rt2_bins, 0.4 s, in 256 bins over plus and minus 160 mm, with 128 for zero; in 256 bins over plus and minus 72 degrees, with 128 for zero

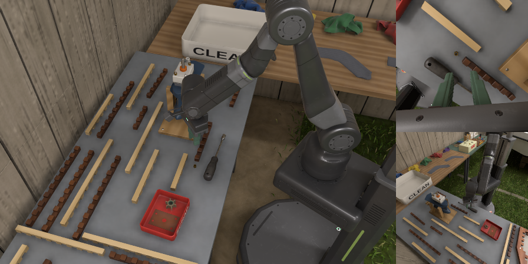R 444 223 144, 0 0 -100, 92 -38 0, 25. Base. Camera -104 866 1115, 43 -52 -74, -77 -64 0

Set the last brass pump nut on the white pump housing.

0 120 136 76 128 129 194 198 128 128 128
